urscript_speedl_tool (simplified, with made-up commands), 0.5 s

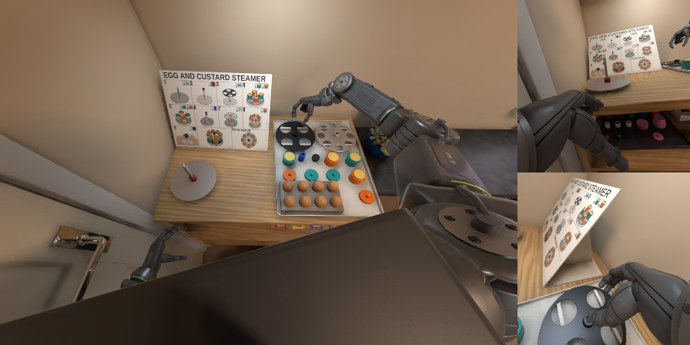R 169 511 555, -30 92 -25, -63 0 78, 40, tips 13 13 105, 20 65 105, 6 66 105, -8 34 55, -18 33 50. L -265 622 84, 48 78 41, 33 27 -90, 81, tips 13 10 103, 18 -89 104, 3 -90 105, -11 -90 102, -24 -88 86. Base. Head -15 60. Camera 631, 0 87 50, 100 0 0

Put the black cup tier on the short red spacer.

right: speedl(in_tool([-0.041, -0.003, 0.056, -0.01, -0.01, 0.00]), a=5)
right: rq_move(129)
right: set_thumb([0.000, 0.000, 0.000])
right: set_index([0.000, 0.000, 0.000])
right: set_middle([0.000, 0.000, 0.000])
right: set_ring([0.000, 0.000, 0.000])
right: set_little([0.000, 0.000, 0.000])
left: speedl(in_tool([0.000, 0.000, 0.000, 0.00, 0.00, 0.00]), a=5)
left: rq_move(0)
left: set_thumb([0.000, 0.000, 0.000])
left: set_index([0.000, 0.000, 0.000])
left: set_middle([0.000, 0.000, 0.000])
left: set_ring([0.000, 0.000, 0.000])
left: set_little([0.000, 0.000, 0.000])
set_base([0.000, 0.000, 0.000])
set_head([0.00, 0.00])
